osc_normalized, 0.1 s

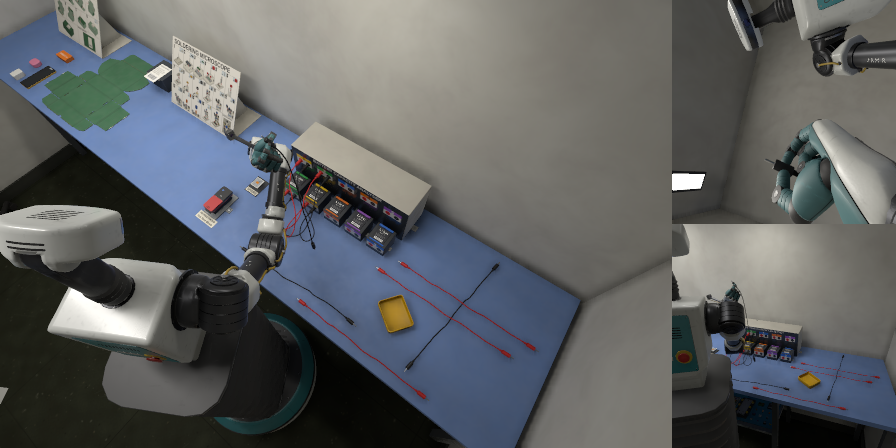R 415 -206 538, -2 -56 83, -100 4 -1, 0, tips 17 35 105, 19 56 108, 7 45 63, -10 43 56, -22 41 51. Base. Camera -165 -462 1207, 48 9 -87, 13 -99 -3

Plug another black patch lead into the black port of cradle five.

[0.003, 0.018, 0.008, -0.008, -0.002, -0.003, 1.00, 0.000, 0.000, 0.000, 0.000, 0.000, 0.000, 0.000, 0.000, 0.000, 0.000, 0.000, 0.000, 0.000, 0.000, 0.000, 0.000, 0.000, 0.000]
